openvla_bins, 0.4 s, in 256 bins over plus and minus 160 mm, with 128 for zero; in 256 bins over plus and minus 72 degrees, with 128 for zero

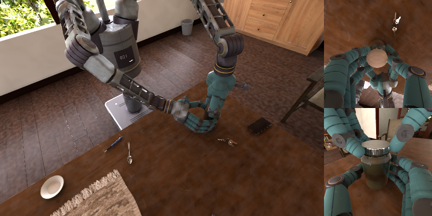R 285 57 921, 97 26 -4, -23 74 -63, 81, tips 0 -60 231, 37 46 235, 0 48 235, -37 47 234. L 281 -6 853, 6 66 75, -39 71 -59, 69, tips 0 47 231, 37 -38 233, 0 -51 235, -37 -32 232. Camera 812, -8 -67 -74

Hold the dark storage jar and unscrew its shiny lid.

128 128 128 128 128 128 83 128 129 127 128 129 128 128 129 128 128 129 128 130 128 127 123 76 71 68 128 128 128 128 128 128 128 128 128 128 128 128
